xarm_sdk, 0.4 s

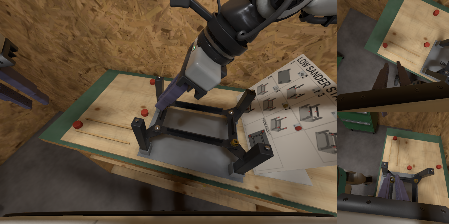R 373 14 276, 14 51 -85, 97 -25 0, 16. L 367 338 285, 24 8 -97, 36 -93 1, 27. Base. Head 0 50. Camera 147 0 504, 64 0 -77, 0 -100 0
right.set_servo_cartesian([372.5, 14.3, 276.1, 179.7, -32.0, 75.4])
right.set_gripper_position(107)
left.set_servo_cartesian([366.5, 338.1, 285.3, 179.2, -14.3, 21.4])
left.set_gripper_position(180)
base.move(0.0, 0.0, 0.0)
head.move(0.1, 50.0)

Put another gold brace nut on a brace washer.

right.set_servo_cartesian([373.5, 17.4, 237.4, 179.7, -32.0, 75.9])
right.set_gripper_position(61)
left.set_servo_cartesian([366.5, 338.3, 285.2, 179.2, -14.3, 21.4])
